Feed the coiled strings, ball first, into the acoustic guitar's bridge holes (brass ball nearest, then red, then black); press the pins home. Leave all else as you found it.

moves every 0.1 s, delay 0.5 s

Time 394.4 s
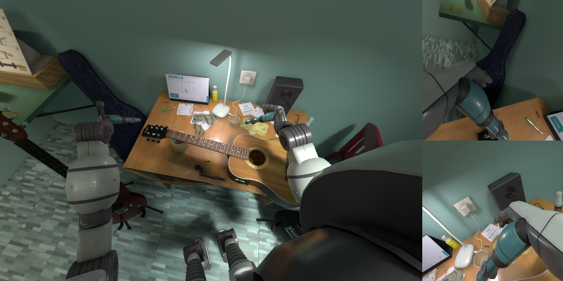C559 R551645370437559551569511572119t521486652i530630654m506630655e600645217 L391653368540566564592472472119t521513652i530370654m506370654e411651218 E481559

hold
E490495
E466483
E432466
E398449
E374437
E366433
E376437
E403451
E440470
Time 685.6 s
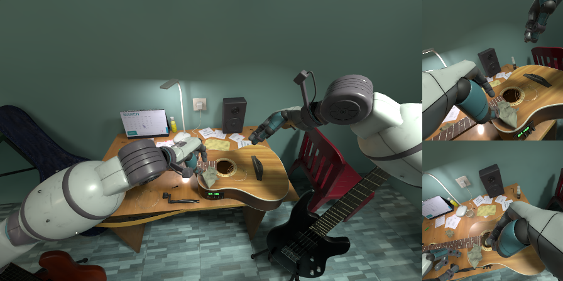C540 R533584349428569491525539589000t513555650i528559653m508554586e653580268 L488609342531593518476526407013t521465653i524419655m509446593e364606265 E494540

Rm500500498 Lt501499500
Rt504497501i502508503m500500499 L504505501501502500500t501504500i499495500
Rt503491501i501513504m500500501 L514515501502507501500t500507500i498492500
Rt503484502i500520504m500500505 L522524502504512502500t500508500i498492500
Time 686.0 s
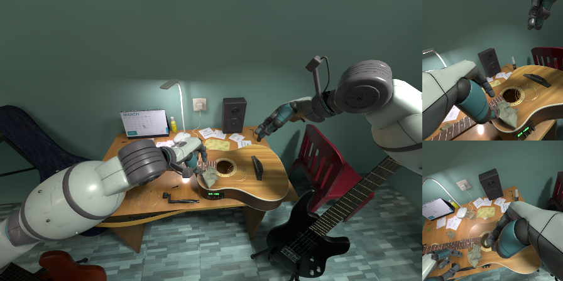C540 R537577349428569490525539589000t513554650i529558653m508554588e656575267 L488609342531593518476526407013t521465653i524419655m509446593e364606265 E494540

Rt502485502i498518502m500500505 L525528502505514502500i499495500
Rt502490501i497516501m500500504 L522526502504512501500
Rt502496501i497508499 L516524502502508500500
Rt502500501i498501499 L509521502
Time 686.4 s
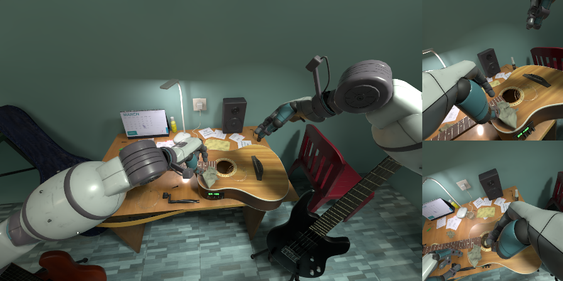C540 R537577349428569490525539589000t514552650i530560654m508554587e656575267 L489611342532593519475527407015t521467653i523417655m509446593e364606265 E494540

Ri499497499 L504520501e502506496
Ri498497499 L503519501
Rt501501500 L503519501
Rt501501500i498499499 L503515501i500501500
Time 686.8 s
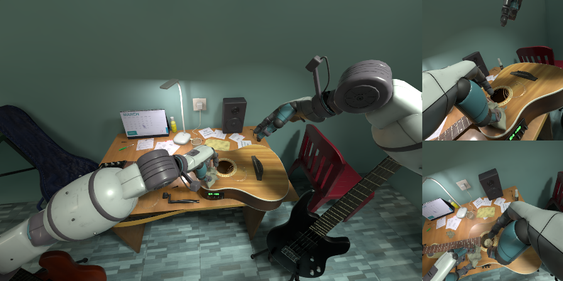C540 R537578349428569490525539589010t518537652i528580657m508554593e655575266 L498621343532593518458531414025t521473653i522410655m509446593e368610265 E494540

L501508501
Rt501501500
Rt502501501i499500500
hold
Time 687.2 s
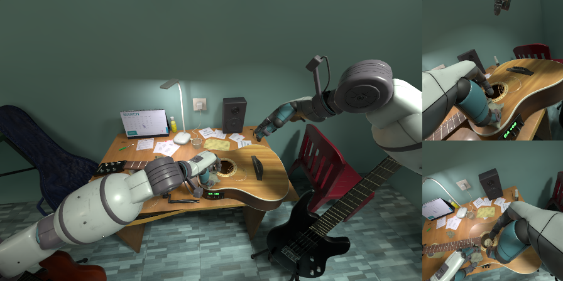C540 R537577348428569490525539589009t519537653i526579656m508554593e656575267 L500629343533593517457531415025t521473653i522410655m509446593e369612264 E494540

hold
hold
L501503502494500505500
L502505504487500509500
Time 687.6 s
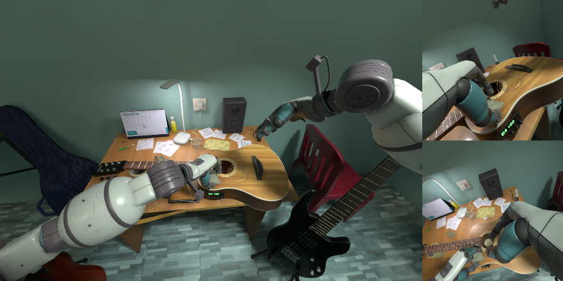C540 R537577348428569490525539589008t520538653i524578655m508554593e656575267 L501632343533593517457531415024t521473653i522411655m509446593e370614263 E494540

L503505505484500511500
L503506505484500511500
L502504503490500508500t500501501
hold
L499501499499500501500
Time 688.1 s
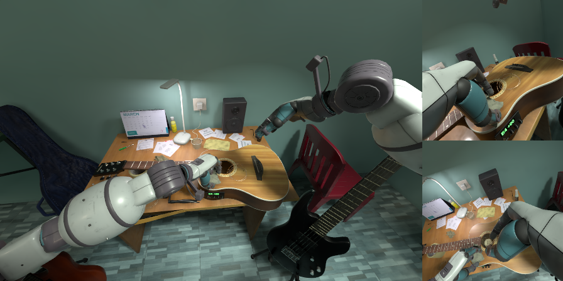C540 R537577349428569490525539589007t522539654i524578655m508554593e656576267 L501633344531594515457528414024t521473653i522411655m509446593e370614264 E494540

hold
Lt499502500
Lt499502500
Lt499497500i500504500
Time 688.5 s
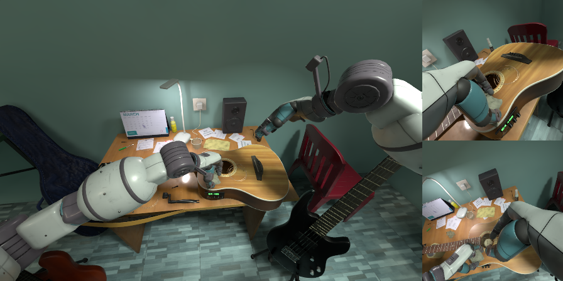C540 R537577348428569490525539589007t522539654i524578655m508554593e655575266 L501634344518598496454505411024t521473653i522411655m509446593e376608277 E494540

Lt500495500i501505500
Li501506500
Lt500495500i501506500
Lt499495500i500505500
Li500505500
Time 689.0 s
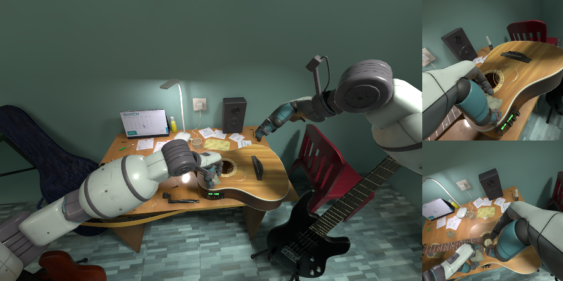C540 R537577348428569490525539589007t522539654i524578655m508554593e655575267 L501634344517598495454503411024t522472653i522411655m509446593e377608277 E494540

Lt500495500i501505500
Lt500495500i501505500
Lt500495500i501506500
Lt500494500i500505500
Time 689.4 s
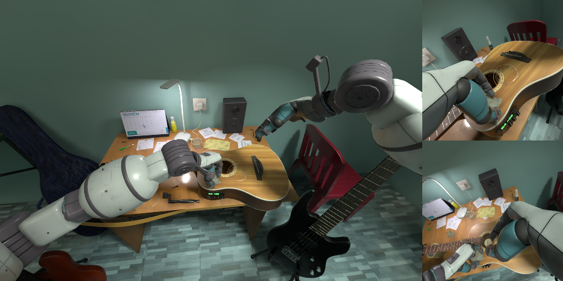C540 R537577349428569490525539589007t522539654i524578655m508554593e656575267 L501634344517598495454503411016t522468653i523417655m509446593e377608277 E494540

Lt499494500i500506500
Lt500494500i501506500
Lt500494500i501506500
Lt500494500i501506500
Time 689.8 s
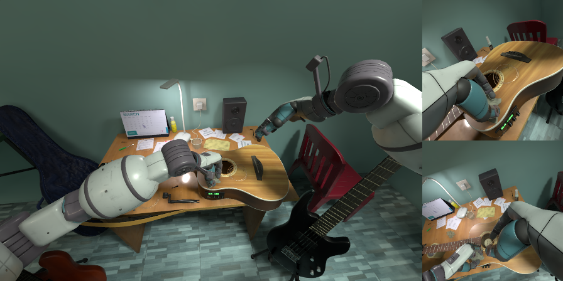C540 R537577348428569490525539589007t522539654i524578655m508554593e656575267 L501634344517598495454503411008t522463654i524423655m509446593e377608277 E494540

Lt500494499i501506499
Lt500493499i501507498
Lt500493499
Lt500495499i500505499
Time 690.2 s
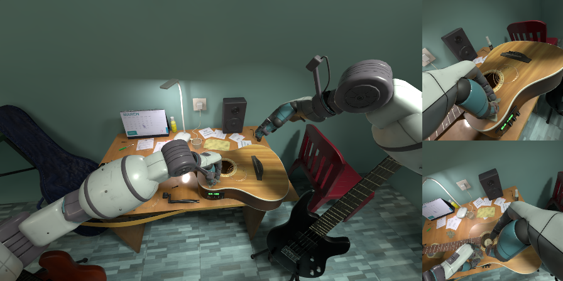C540 R537577348428569490525539589007t522539654i524578655m508554593e656575267 L501634344517598495454503411000t521457654i524430655m509446593e377608277 E494540

Lt501489497i502511497m500500497
Lt502483494i503517494m500501496
Lt502482493i503519493
Lt502481493m500500496
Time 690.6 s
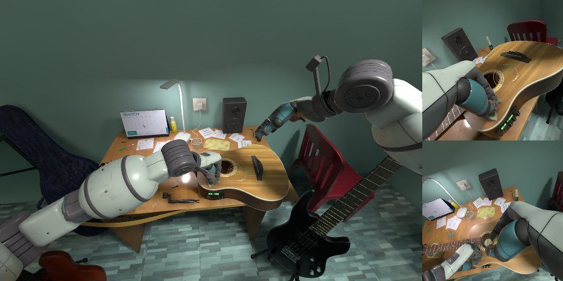C540 R537577348428569490525539589007t522539654i524578655m508554593e656575267 L501635344517598495454504411000t521453654i525433655m509446593e377608277 E494540

Lm500500496
Lm500500496
Lm500500496
L500499500m500500496
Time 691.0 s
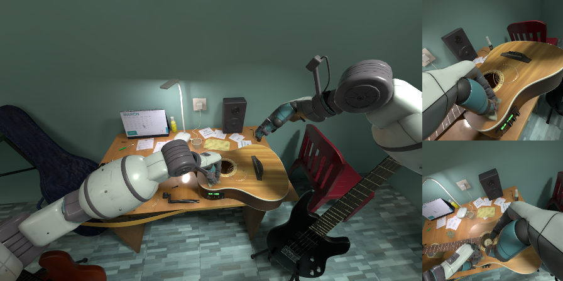C540 R537577348428569490525539589007t522539654i524578655m508554593e656575267 L501634344517598495454504411000t521452654i526435655m509446590e377608277 E494540

L500493500m500500496
L500486501m500500497
L500482501m500499497
L500481500
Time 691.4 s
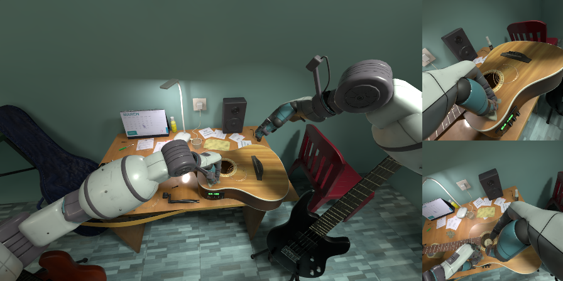C540 R537577348428569490525539589007t522539654i524578655m508554593e656575267 L501635344517598495454504411000t521452654i525435655m509446586e377608277 E494540

L500481499m500498498e499490507
L500482500e499490507
L500489500
hold
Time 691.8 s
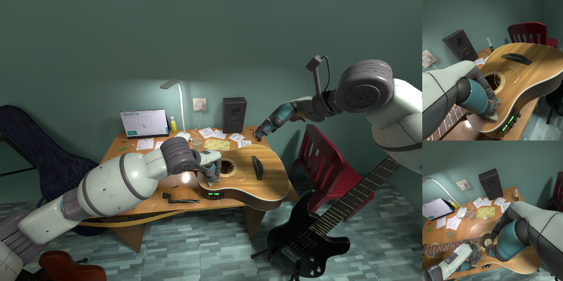C540 R537577348428569490525539589007t522539654i524578655m508554593e656575266 L501632344517598495454504411000t521452654i525435655m509446581e377607278 E494540

hold
hold
hold
hold
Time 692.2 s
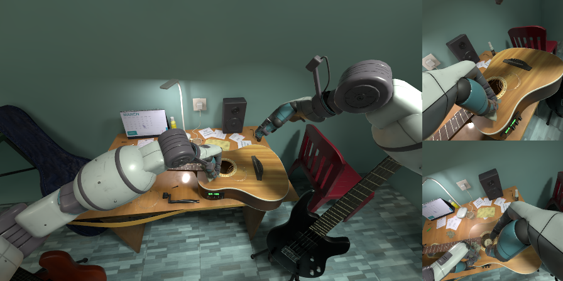C540 R537577349428569490525539589007t522539654i524578655m508554593e656575267 L501624344517598496454504411000t521452654i525435655m509444578e377604281 E494540

hold
L491483499
L482466498
L476454498
L476456497e482474501
L476459500e481475500
L475463504500500500500e482476498
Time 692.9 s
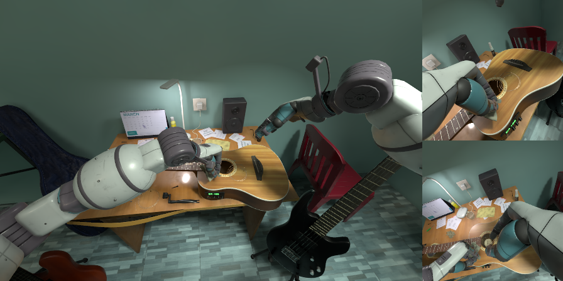C540 R537577349428569490525539589007t522539654i524578655m508554593e656575266 L501624344517598495454504411000t521452654i525435655m509444578e377603281 E494540

L471471511502501500500e481481493
L467479518505501499500e478485485
L463490526508502499500
L460496532509502499500
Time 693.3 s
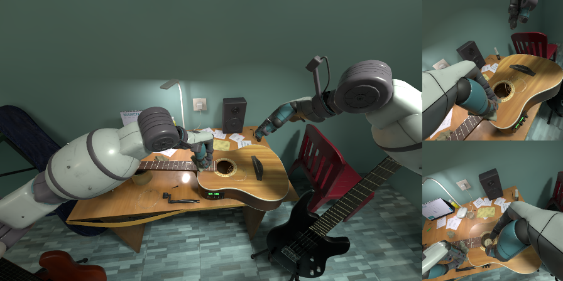C540 R537578349428569490525539589007t522539654i524578655m508554593e656576267 L492607343517598496455504411000t521452654i525435655m509444578e371596282 E494540

L459500536510502499500
L458502537510502499500
L458502537511502499500
L458502537511501499500
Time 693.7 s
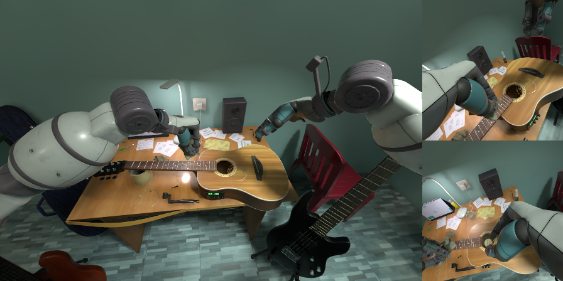C540 R537577349428568490525539589007t522539654i524578655m508554593e655575266 L481596347517598499454507412000t521452654i525435655m509444578e363587278 E494540

L459502537511501499500e488496484
L460503537510501499500
L464506535510502500500
L471511533509501500500
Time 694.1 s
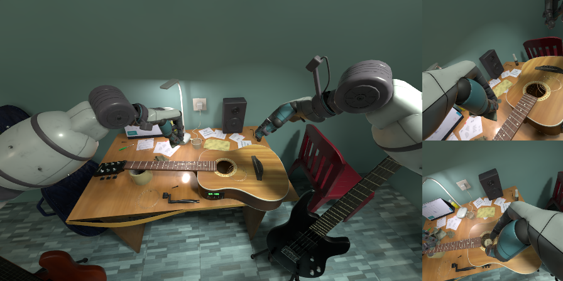C540 R537577349428569490525539589007t522539654i524578655m508554593e656575266 L463596363519597513451521416000t521452654i525435655m509444578e355586269 E494540

L481517531
L490522529502500499500
L496526527
L499529526
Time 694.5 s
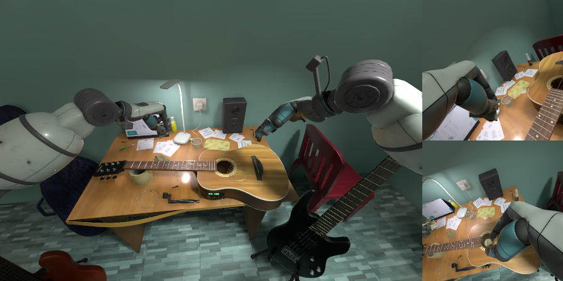C540 R537577349428569490525539589007t522539654i524578655m508554593e656575267 L447596379521594525449533420000t521452654i525435655m509444578e350584263 E494540

L501530525
L501531525
L501531525
L501528524e514508512
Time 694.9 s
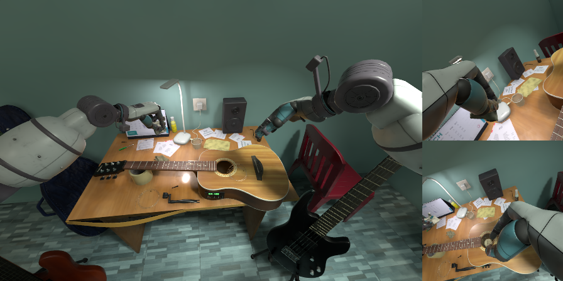C540 R537577348428569490525539589007t522539654i524578655m508554593e656575267 L440603391522593531448538423000t521452654i525435655m509444578e351587263 E494540

L500518516
hold
hold
hold
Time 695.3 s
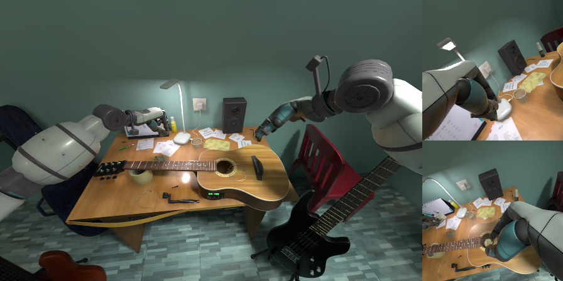C540 R537577348428569490525539589007t522539654i524578655m508554593e656575267 L440615402522593531448538423000t521452654i525435655m509444578e357592268 E494540

hold
hold
hold
hold
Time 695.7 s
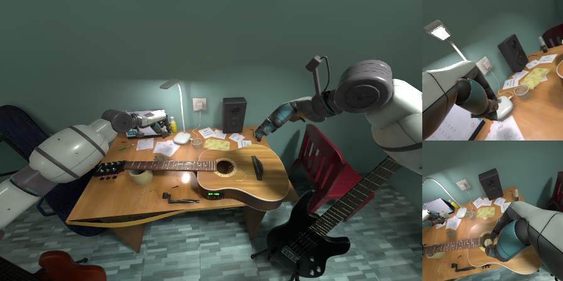C540 R537577348428569490525539589007t522539654i524578655m508554593e655575266 L440622407522593531448538423000t521452654i525435655m509444578e361594271 E494540

hold
hold
hold
hold
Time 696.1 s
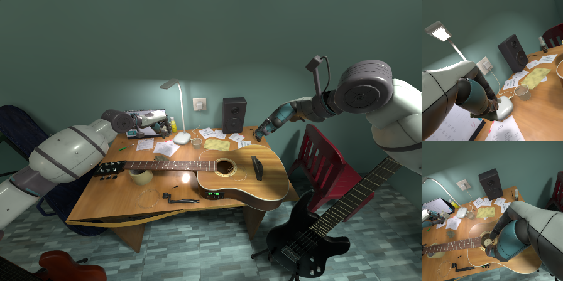C540 R537577349428569490525539589007t522539654i524578655m508554593e656575266 L440622407522593531448538423000t521452654i525435655m509444578e361594271 E494540

hold
hold
hold
hold
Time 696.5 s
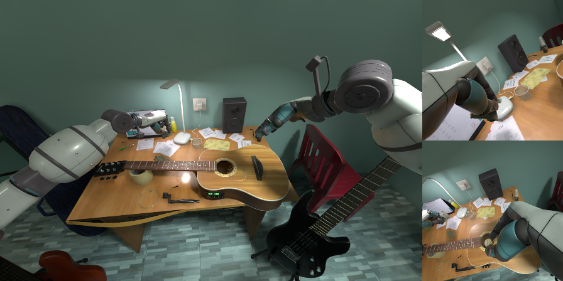C540 R537577349428569490525539589007t522539654i524578655m508554593e656575267 L440622407522593531448538423000t521452654i525435655m509444578e361594272 E494540

hold
hold
hold
hold
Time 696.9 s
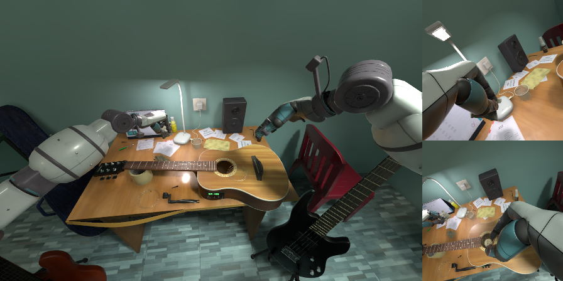C540 R537577349428569490525539589007t522539654i524578655m508554593e656575266 L440622407522593531448538423000t521452654i525435655m509444578e361594271 E494540

hold
hold
hold
hold
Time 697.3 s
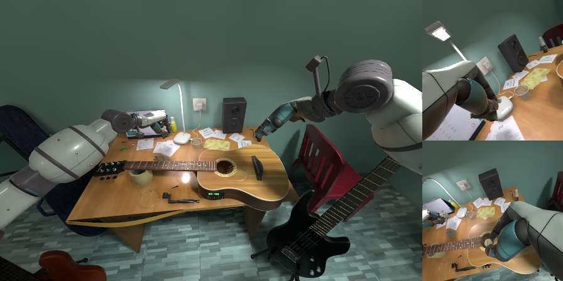C540 R537577349428569490525539589007t522539654i524578655m508554593e656575266 L440622407522593531448538423000t521452654i525435655m509444578e361594271 E494540

hold
hold
hold
hold
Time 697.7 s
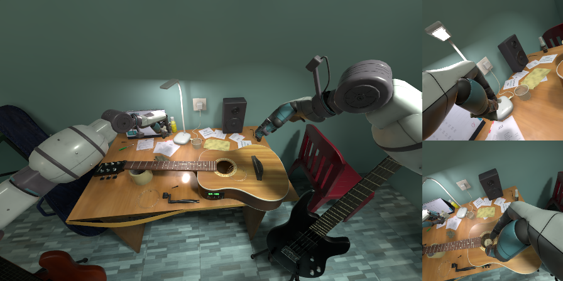C540 R537577349428569490525539589007t522539654i524578655m508554593e656575266 L440622407522593531448538423000t521452654i525435655m509444578e361594271 E494540

L497504500501507503500
L495507501502514506500
L493508502503517507500
L493508502502518506500
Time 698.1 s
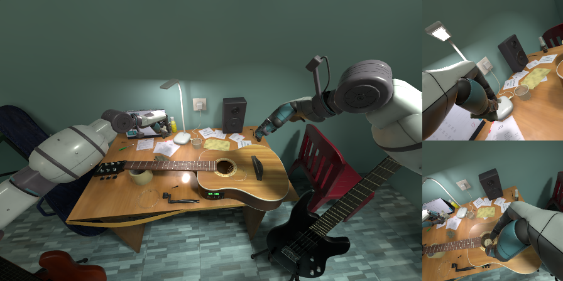C540 R537577349428569490525539589007t522539654i524578655m508554593e656575266 L440622407522593531448538423000t521452654i525435655m509444578e361594271 E494540

L493509501502518506500
L493508501502518507500
L493508501502518507500
L493508501502518507500
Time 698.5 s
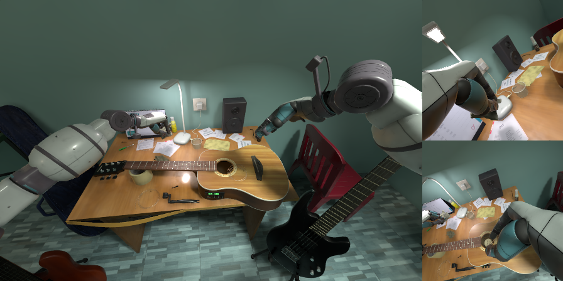C540 R537577349428569490525539589007t522539654i524578655m508554593e655575267 L439623407521593530440537429000t521452654i525435655m509444578e361593272 E494540

L494509501502518507500
L494508501502518507500
L495508501502518507500e511492517
L494508501502518507500
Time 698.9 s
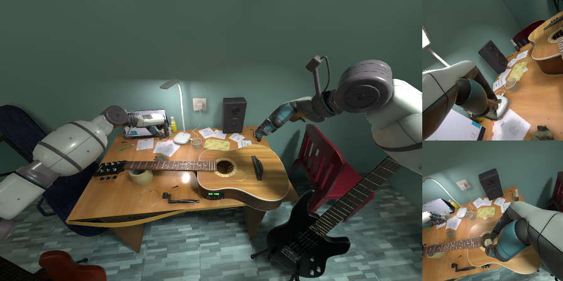C540 R537577349428569490525539589007t522539654i524578655m508554593e656575266 L436627407520594529419532450000t520452654i525435655m509444578e364593276 E494540

L493508501502518507500
L494508501502517507500
L494508501502517507500
L494509501502518508500
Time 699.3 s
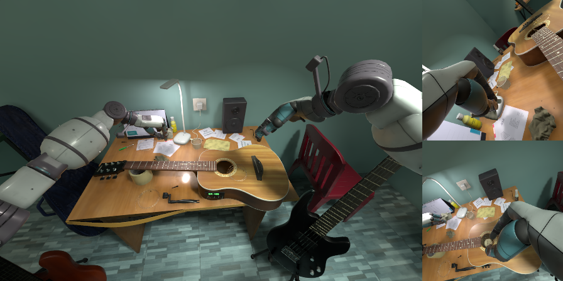C540 R537577349428569490525539589007t522539654i524578655m508554593e656575267 L433630407518594527407526474000t520452654i525435655m509444578e369593282 E494540

L493508501502518508500
L494509501502518508500
L494509501502517508500
L494509501502517507500
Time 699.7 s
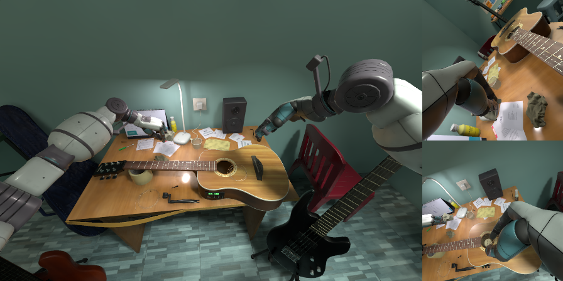C540 R537577348428569490525539589007t522539654i524578655m508554593e656575267 L431633407517595526402518499000t520452654i525435655m509444578e374589288 E494540

L494511501501513506500
L495514501500509504500e512493510
L495518502500504503500
L495519503
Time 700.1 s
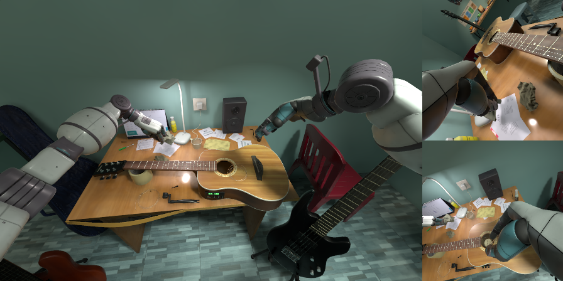C540 R537577348428569490525539589007t522539654i524578655m508554593e655575267 L428636408514595526403508524000t520451654i525436655m509444578e380586295 E494540

L495521502500500501500t504484495
L495520502
L495520502
L495519501t504491497i501506498m500501501
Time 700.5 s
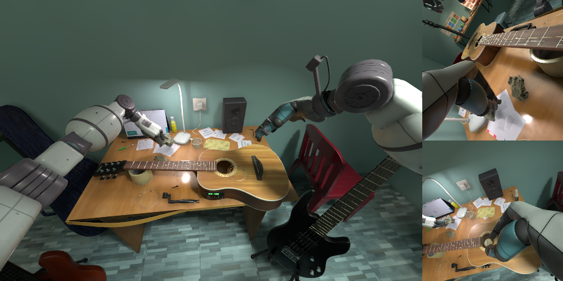C540 R537577348428569490525539589007t522539654i524578655m508554593e655576267 L425642408512596525408501540000t519450653i525438654m509444578e385584300 E494540

L497513501t504492498i501505499m500501503
Lm500501505
L500500500t504497499i500502499
Lt504491497i501508497m500500502
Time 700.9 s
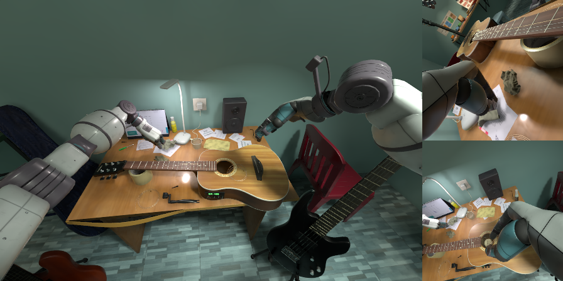C540 R537577349428569490525539589007t522539654i524578655m508554593e656575266 L423649409512596525409500541000t518450653i525438654m509444578e389585301 E494540

Lt505484495i502514495
Lt505480494i503515494m500500498
Lm500499497
Lt503498500i499496501m500500499
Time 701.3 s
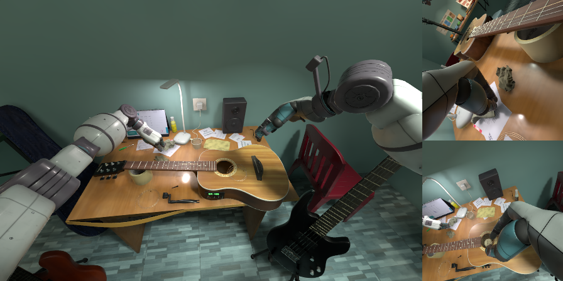C540 R537577348428569490525539589007t522539654i524578655m508554593e656575266 L422654410512596525409500541000t518450653i526437655m509445582e391586302 E494540

Lt503499499i498498500m500501505
Lt503498499i499499500m500501507
Li501502499m500501506
Lt503496499m500500502
